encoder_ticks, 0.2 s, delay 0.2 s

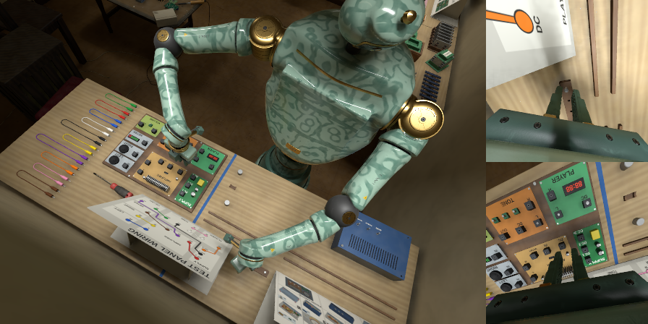R joints 70 63 -92 110 96 -85 74, 396 -320 132, 0 0 -100, 0 100 0, 18. L joints 58 2 -66 41 78 -92 137, 540 77 38, -1 0 -100, -96 29 1, 19. Torso joints 397. Base. Camera 679 48 1034, -41 -18 -89, -57 82 10
2847,2770,1004,3296,3141,1076,2895,18,2712,2068,1295,2519,2933,1007,3609,19,397,0,0,2048

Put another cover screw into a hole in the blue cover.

2847,2770,1004,3296,3141,1076,2894,18,2710,2051,1292,2479,2914,1044,3581,19,397,0,0,2048
